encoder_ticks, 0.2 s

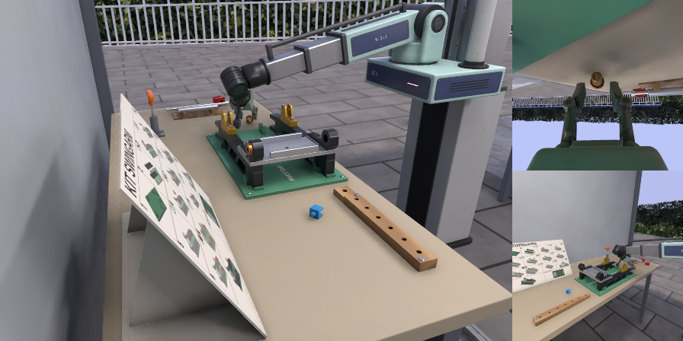R joints -1 78 106 106 -40 -103 -60, 622 -138 838, -37 -64 -68, 87 -50 0, 41. Torso joints 642. Base. Camera 1015 1127 1237, -28 -86 -43, -95 33 -3
2041,2935,106,106,1588,875,1367,41,642,0,0,2048

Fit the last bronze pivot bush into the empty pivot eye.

2071,2973,93,93,1672,916,1339,41,642,0,0,2048
